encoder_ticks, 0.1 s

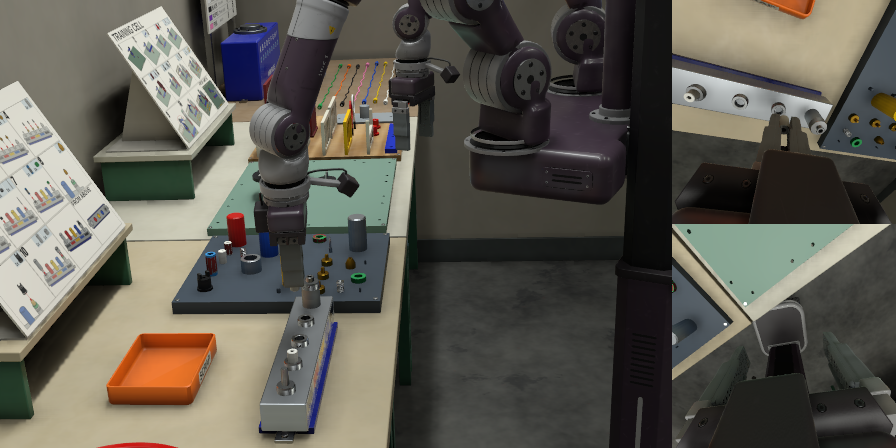R joints -20 13 25 116 0 26 20, 352 -80 155, 0 0 -100, 0 -100 0, 94. L joints 59 32 19 103 11 30 -39, 268 494 108, 5 -10 -99, 49 -86 11, 12. Torso joints 800. Base. Camera -443 1526 648, 49 -80 -35, -86 -50 -6
1817,2197,2337,3366,2049,2340,2278,94,2718,2411,2268,3215,2171,2389,1606,12,800,0,0,2048

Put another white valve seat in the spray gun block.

1817,2197,2337,3366,2048,2340,2279,94,2788,2467,2261,3153,2163,2407,1546,0,800,0,0,2048
